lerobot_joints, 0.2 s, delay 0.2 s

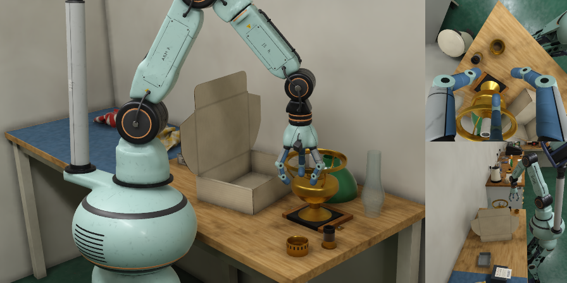R joints 59 18 120 7 39 -153, 204 -352 982, -1 0 -100, 2 100 0, 61, tips 0 -39 147, 33 19 146, -33 19 146. Torso joints 298. Base. Camera -1085 -1191 1592, 71 63 -31, 65 -76 -5
{"j1.pos": 58.6, "j2.pos": 18.4, "j3.pos": 119.9, "j4.pos": 7.4, "j5.pos": 39.1, "j6.pos": -153.0, "grip.pos": 43, "thumb_x.pos": 0.0, "thumb_y.pos": -38.7, "thumb_z.pos": 146.6, "index_x.pos": 33.1, "index_y.pos": 19.1, "index_z.pos": 146.4, "middle_x.pos": -33.2, "middle_y.pos": 19.2, "middle_z.pos": 146.5, "t1.pos": 298.4, "forward.pos": 0.0, "left.pos": 0.0, "turn_left.pos": 0.0}

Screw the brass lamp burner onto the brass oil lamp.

{"j1.pos": 63.1, "j2.pos": 28.1, "j3.pos": 123.6, "j4.pos": 12.5, "j5.pos": 25.7, "j6.pos": -153.4, "grip.pos": 49, "thumb_x.pos": 0.0, "thumb_y.pos": -43.3, "thumb_z.pos": 146.6, "index_x.pos": 37.6, "index_y.pos": 21.4, "index_z.pos": 146.4, "middle_x.pos": -37.5, "middle_y.pos": 21.5, "middle_z.pos": 146.5, "t1.pos": 298.4, "forward.pos": -0.2, "left.pos": -0.1, "turn_left.pos": 0.0}
